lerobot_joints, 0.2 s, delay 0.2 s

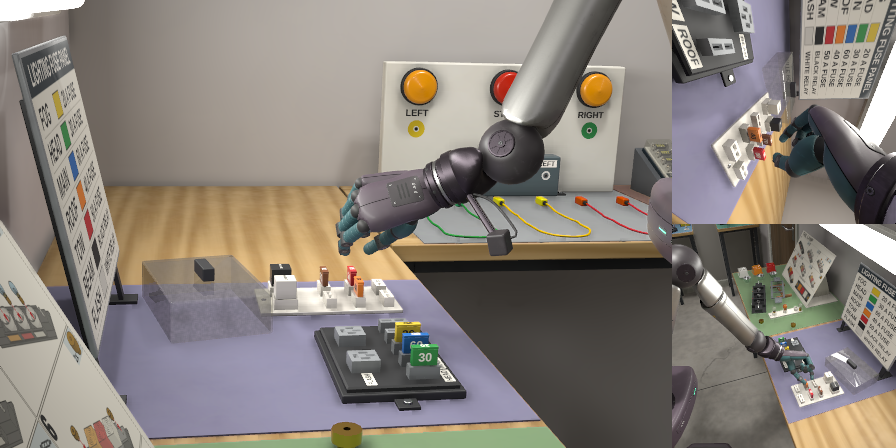R joints -38 37 -4 116 61 -42 -84, 544 162 926, 44 -59 -67, 83 55 6, 9, tips 14 29 124, 16 64 126, 6 43 74, -10 41 66, -22 39 59. Torso joints 689. Camera 406 1306 1231, 14 -96 -23, -99 -15 3
{"j1.pos": -38.0, "j2.pos": 37.3, "j3.pos": -3.6, "j4.pos": 116.2, "j5.pos": 61.4, "j6.pos": -42.2, "j7.pos": -83.8, "grip.pos": 10, "thumb_x.pos": 14.4, "thumb_y.pos": 29.3, "thumb_z.pos": 124.1, "index_x.pos": 15.5, "index_y.pos": 63.8, "index_z.pos": 125.7, "middle_x.pos": 6.3, "middle_y.pos": 43.1, "middle_z.pos": 74.2, "ring_x.pos": -10.0, "ring_y.pos": 40.6, "ring_z.pos": 65.8, "little_x.pos": -21.5, "little_y.pos": 39.1, "little_z.pos": 59.3, "t1.pos": 689.2}

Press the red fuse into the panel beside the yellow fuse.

{"j1.pos": -38.7, "j2.pos": 43.1, "j3.pos": -4.8, "j4.pos": 108.6, "j5.pos": 79.9, "j6.pos": -46.9, "j7.pos": -91.0, "grip.pos": 9, "thumb_x.pos": 14.6, "thumb_y.pos": 29.3, "thumb_z.pos": 124.1, "index_x.pos": 15.4, "index_y.pos": 63.6, "index_z.pos": 125.7, "middle_x.pos": 6.2, "middle_y.pos": 43.1, "middle_z.pos": 74.2, "ring_x.pos": -10.0, "ring_y.pos": 40.6, "ring_z.pos": 65.5, "little_x.pos": -20.6, "little_y.pos": 38.9, "little_z.pos": 59.2, "t1.pos": 689.2}
